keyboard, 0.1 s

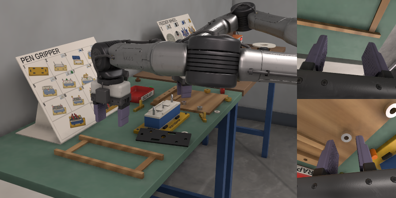R 138 460 1429, 0 100 0, 29 0 -96, 33. L -101 380 961, 0 100 0, 88 0 -47, 62. Base. Camera 518, 0 32 95, 100 0 0

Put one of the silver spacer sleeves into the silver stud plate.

R> f3
